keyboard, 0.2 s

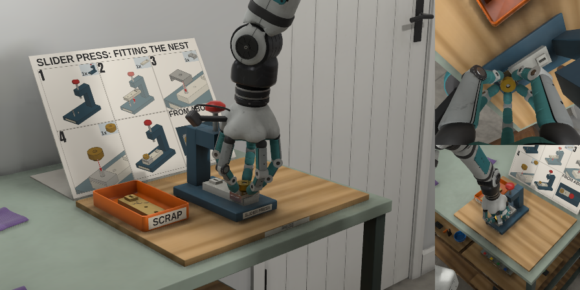R 46 405 1167, -7 99 9, 73 -1 68, 34, tips 0 -25 145, 25 -8 146, 15 21 145, -14 20 146, -24 -7 146. Base. Camera 475, 0 28 96, 100 1 0

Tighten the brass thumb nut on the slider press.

> i2 q22 l2 z5 thumb 0 -1 1 index 1 0 1 middle 1 0 1 ring -1 1 0 little -1 0 1
